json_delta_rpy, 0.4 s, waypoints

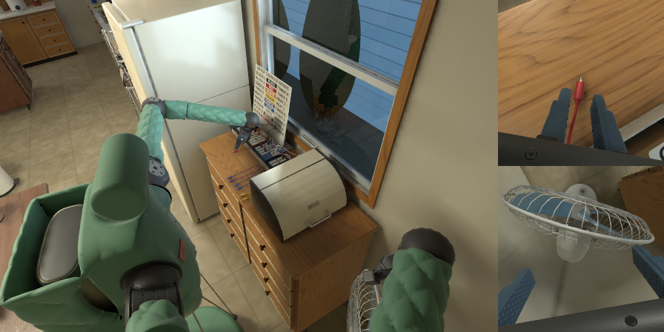R 621 -394 429, 0 0 -100, 0 100 0, 110. L 510 753 55, -43 22 -88, 46 89 0, 23. Base. Camera 280 -584 1142, 15 72 -68, 95 -29 -9

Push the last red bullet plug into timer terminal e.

{"right": {"position": {"x": 0.3, "y": 0.2, "z": -0.1}}, "left": {"position": {"x": -9.8, "y": 4.6, "z": -36.0}, "rotation": {"roll": -0.1, "pitch": 0.0, "yaw": -0.5}}}
